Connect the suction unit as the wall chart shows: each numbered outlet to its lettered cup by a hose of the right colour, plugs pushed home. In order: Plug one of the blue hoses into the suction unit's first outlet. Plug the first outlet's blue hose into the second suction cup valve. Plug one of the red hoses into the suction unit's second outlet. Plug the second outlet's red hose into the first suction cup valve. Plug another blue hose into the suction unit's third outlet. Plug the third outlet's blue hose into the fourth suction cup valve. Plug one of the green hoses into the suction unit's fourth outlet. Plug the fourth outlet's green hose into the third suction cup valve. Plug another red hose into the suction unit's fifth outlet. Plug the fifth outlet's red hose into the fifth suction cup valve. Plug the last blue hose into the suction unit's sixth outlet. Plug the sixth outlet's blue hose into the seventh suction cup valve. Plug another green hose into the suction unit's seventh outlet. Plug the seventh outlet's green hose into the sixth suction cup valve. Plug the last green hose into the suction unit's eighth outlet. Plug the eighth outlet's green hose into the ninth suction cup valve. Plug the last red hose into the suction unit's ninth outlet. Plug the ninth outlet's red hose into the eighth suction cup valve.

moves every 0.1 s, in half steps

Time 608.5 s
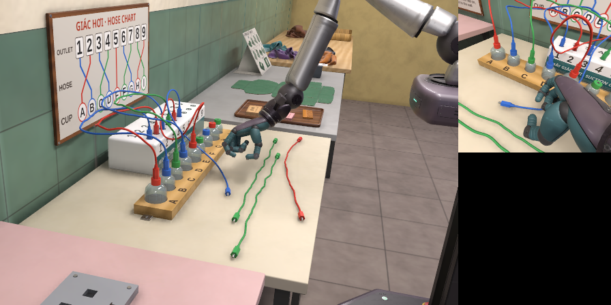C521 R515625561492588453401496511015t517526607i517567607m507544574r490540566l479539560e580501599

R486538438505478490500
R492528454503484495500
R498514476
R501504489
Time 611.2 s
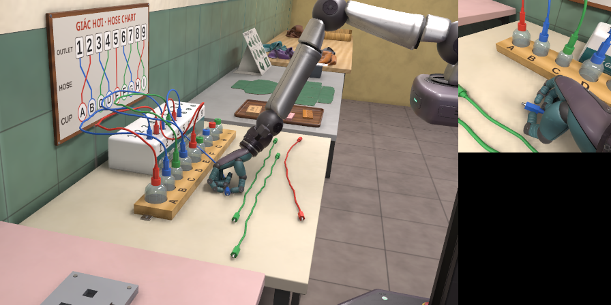C521 R507642545500589454400500499008t519530606i518562607m507544574r490540566l479539560e573522594

Rt499502500i501496501
R507508499t499503500i500496500
Ri500496500
Rt499503499i500497499r500500499
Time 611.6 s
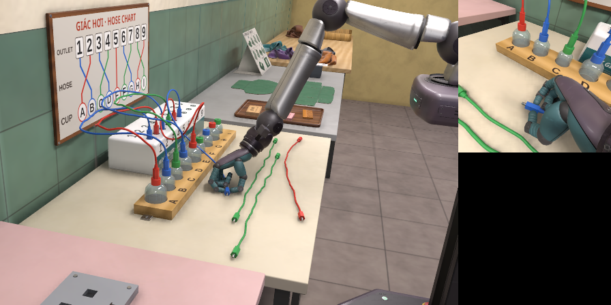C521 R507642545500589454400500499005t519532606i519559607m507544574r490540566l479539560e572522594

Rt500511495i502490495m500500498r500500497l500500498
Rt501518491i503484491m500500497
Rt501519490i503483490m500500497r500500497l501500497
Rm500500497r500500497l501501497
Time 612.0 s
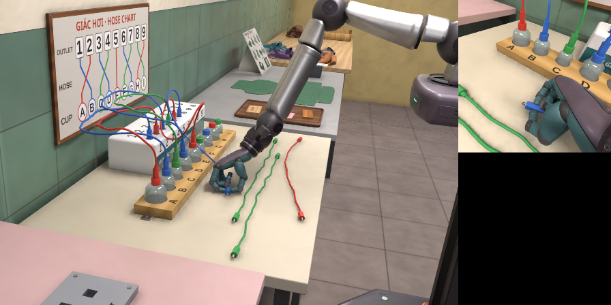C521 R507643545500589454400500499002t519534605i519557606m507544571r490540563l479539557e572522594

Ri503484491m500500497r500500497
Rm500500497r500500497l500500498
Rm500500497r500500497l500500498
R504504499
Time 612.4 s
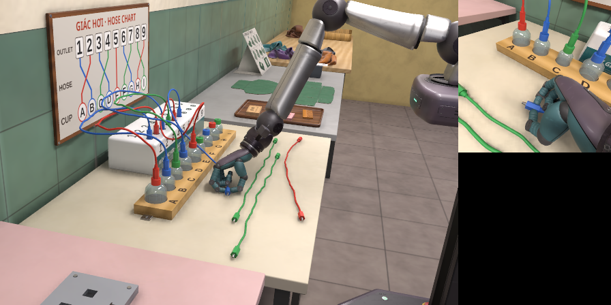C521 R507643545501589454400500499001t519534605i519557606m507544567r490540560l479540554e572522594

R504494499m500500497r500501497l500501498
R504480499
R503462500
R501448502t501514492i502487493m500501498r500501498l500501498e510456502
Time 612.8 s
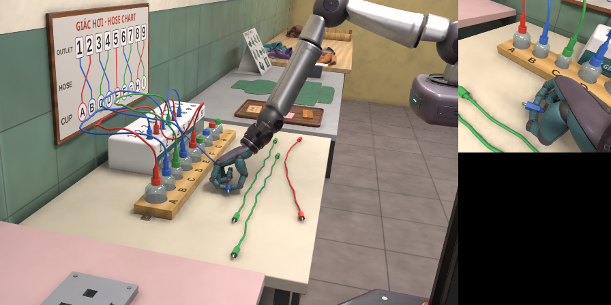C521 R507639545501589454400500499001t518534606i519557607m507544564r490541557l479541552e573520594

R503458503t501509495i501491496m500501498
R504476502t501507496i500492497
Ri500492497m500501499r499501499l500501499
Rt502508496r499502500
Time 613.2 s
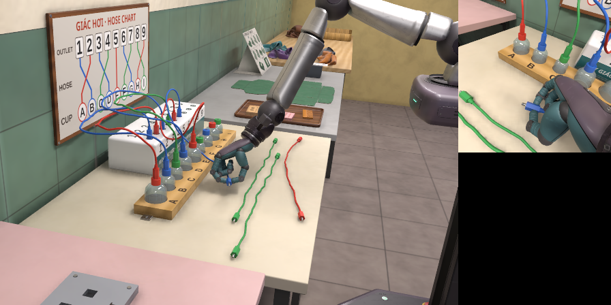C521 R507635545501589454400500499003t517534606i518557607m507545562r490542556l478542551e574515594

hold
R503494500
R504474499501498502500t501509495i501491496
R509450498503498503500
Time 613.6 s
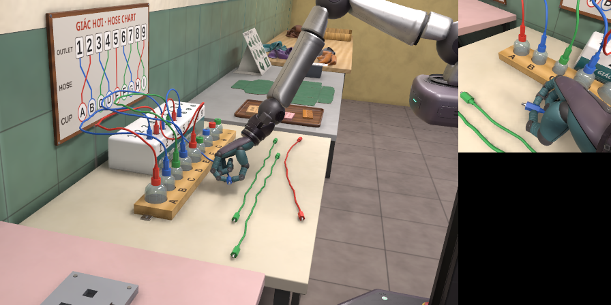C521 R508633545501589455400500499003t518534607i518557607m507545562r490543556l478542550e574514594

R511432498504496505500
R516420497505496503500t502510495
R519396494508494506500
R524366488512492508500
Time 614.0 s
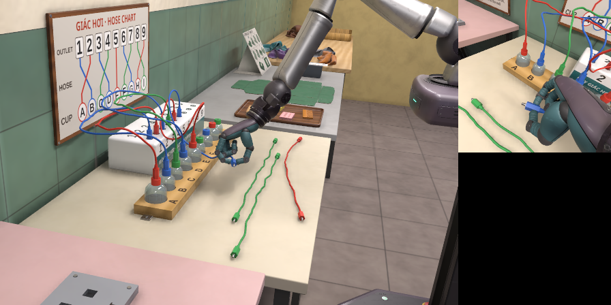C521 R510618544499591458400497496003t518534607i518557607m507545562r490543556l478542550e578501591

R526348475517488514500t502512493i502490494
R529344460526484518500t502514492i503488493
R526356441531480524500t502516491i503486492
R522372434536476527500t502518489i503485491
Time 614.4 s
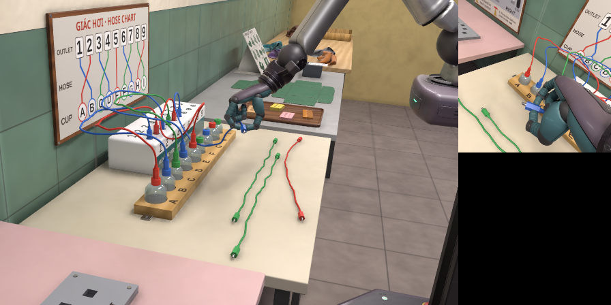C521 R514592538491596472402487485003t518534606i519557607m507546562r490543556l478542550e590477578

R515400456538474528500t503520487i504483489
R509426492539474530500t503521487i504482489
R503454540539474530500t503516490i503485491r500500499
R500472574539474533500t502512494i502489495m500500499e523484465
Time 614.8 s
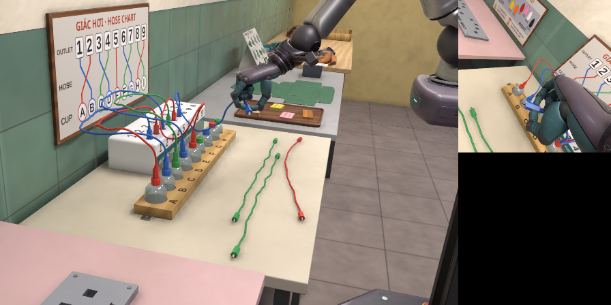C521 R515580538477597493409475466002t518534606i519557607m507546562r490543556l478542550e601466561

R496486603539474533500t501509495i501492496e505494488
R492492623537474531500t501509495e493504504
R491502640539472530500m500500501e480514525
R490506651539472530500e469522537
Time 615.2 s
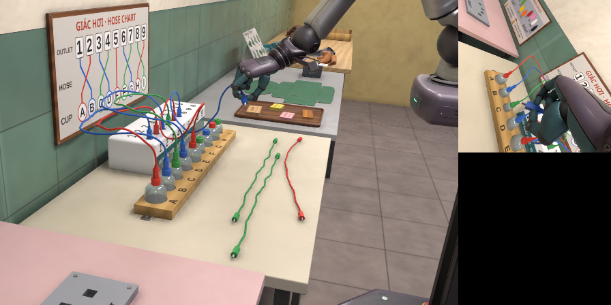C521 R512579560458590509422470445003t518534606i518557607m507545562r490543555l478542550e601466561

R489512657539472530500t501511494i502490495e461532547
R489514659537472531500t502513492i503488493l500500501e455540552
R488518658537472531500t502516491i503486492
R485522655537472531500t502517490i503484491
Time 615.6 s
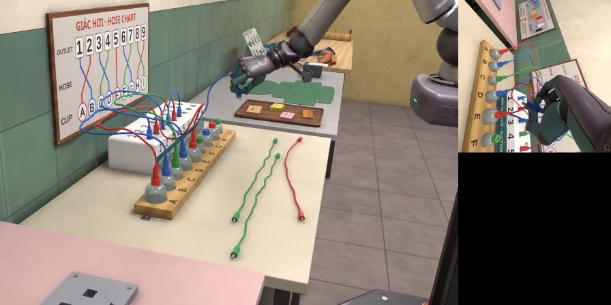C521 R509581588440577520439472426002t518534606i519557607m507546562r490543555l478542551e594472570

R482532648537474531500t503519488i504483489
R479546639537474531500t503520487i504482488
R475566621539474533500
R468584604537474534500i504482489
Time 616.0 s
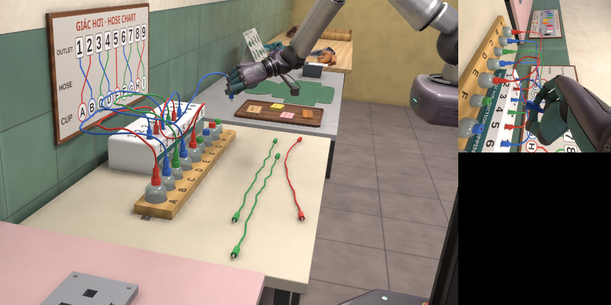C521 R504589611423559525456481412002t519534606i519557607m507546562r490543555l478542551e583486583

R461602578536476533500t502518489i503484490
R455612555533480530500t502516491i503485492l501500500
R451602534526484525500t502517490i503485491
R448582526520488517500t502519488i503483489
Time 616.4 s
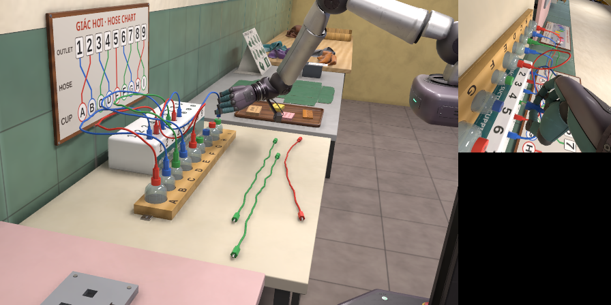C521 R495607621412540524470492405002t518534606i519557607m507546562r490543555l478542551e575510593

R453552519512492511500t503520487i504482488
R462532514508496506500
R477514507
Rt501517490i503484491
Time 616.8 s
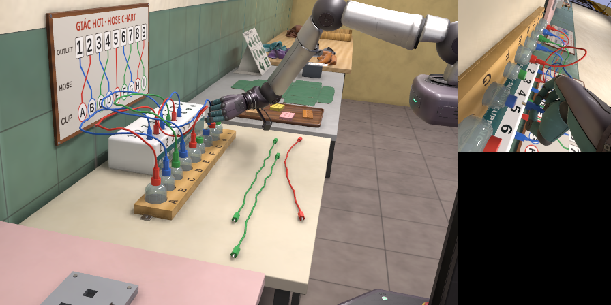C521 R488612623410536523473495404002t519534606i519557607m507546562r490543555l478542551e573522596

Rt500513494i502488494m500500499r500501499l500500499
Rt500510496i502490496
Rt501510495
Rr500499500l500500501
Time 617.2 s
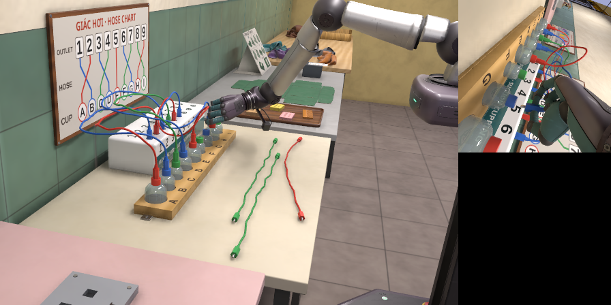C521 R488613623410536524473495404003t516534607i520557608m507546562r490544555l478542550e573522596

hold
hold
R501498502490504506500
R498498501482508513500
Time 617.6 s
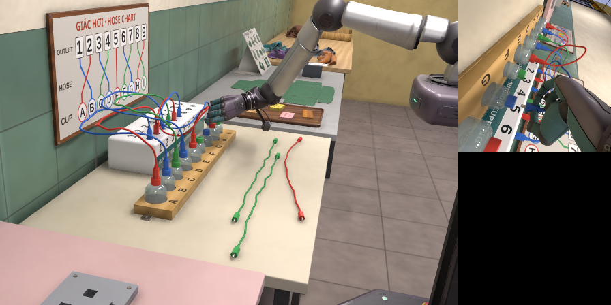C521 R488612623409535524472492404003t516534607i520557608m507546562r490543555l477542551e573523596

R500500503476510518500
R498500501476510518500
hold
R500498500492504507500
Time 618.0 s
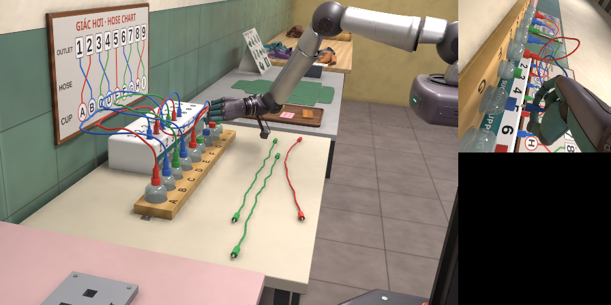C521 R487613624408530524468478408003t516534607i520557608m507546562r490543555l477542551e574527600

hold
hold
hold
R503500500501498492500
R503500500501496483500
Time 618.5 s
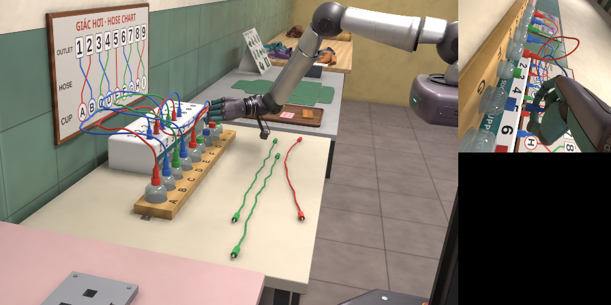C521 R487613624408530525468478408003t516534607i520557608m507546562r490543555l477542551e574527601

R503500500502494475500
R503500500502496475500
R501500502503498482500
hold
